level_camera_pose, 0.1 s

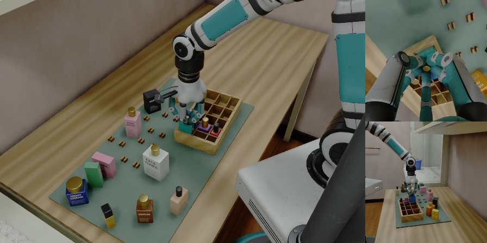R 19 673 733, -1 100 -1, 31 1 95, 13, tips 0 -14 145, 14 -4 146, 9 12 145, -8 12 145, -13 -4 146. Base. Camera 1545, 1 69 73, 100 -1 0
R505668433499600499531501595013t500500500i500500500m500500500r500500500l500500500 B500500500

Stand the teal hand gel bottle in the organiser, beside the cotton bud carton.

R505665433499600499531501595022t500493501i506498501m504505501r496505501l494498501
